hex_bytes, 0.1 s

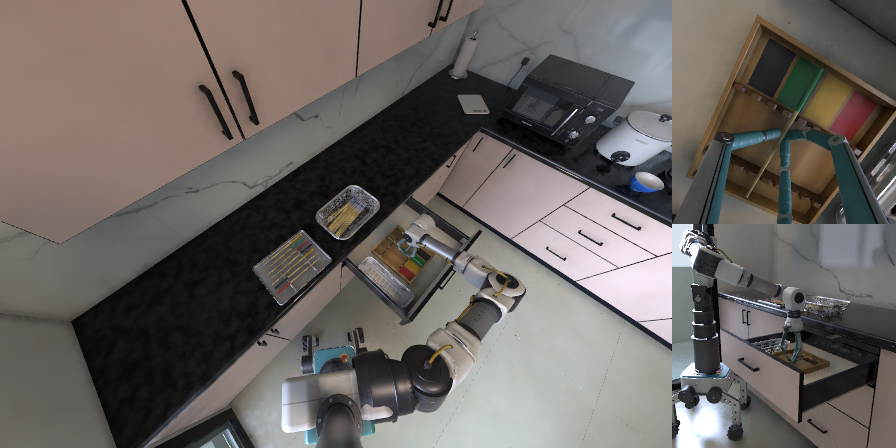R 372 1134 477, 0 100 0, -72 0 -69, 6, tips 0 -12 200, 6 5 199, -6 5 199. Base. Camera 1162, 0 87 50, 100 1 0

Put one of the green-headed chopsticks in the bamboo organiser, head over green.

800800800800800800F1D8007EA80381480C8027ED812802800800800
